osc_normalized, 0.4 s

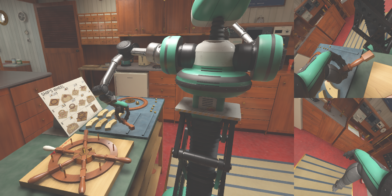R 595 14 471, 0 0 -100, 100 0 0, 96, tips 15 -12 123, 21 106 124, 4 106 125, -13 107 122, -28 104 102. L -140 435 114, 1 0 -100, -90 44 -1, 15, tips 15 -32 124, 24 -61 125, 7 -62 125, -10 -42 56, -22 -41 52. Base. Camera -876 -69 558, 85 40 -34, 42 -91 -2

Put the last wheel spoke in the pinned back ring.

[0.000, 0.000, 0.000, 0.000, 0.000, 0.000, -1.00, 0.000, 0.000, 0.000, 0.000, 0.000, 0.000, 0.000, 0.000, 0.000, 0.000, 0.000, 0.000, 0.000, 0.000, 0.000, -0.219, 0.008, 0.029, 0.008, -0.014, -0.785, 1.00, 0.007, 0.008, 0.002, 0.000, 0.000, 0.000, 0.001, 0.008, -0.003, 0.000, 0.000, 0.000, 0.000, 0.000, 0.000, 0.000, 0.000, 0.000]
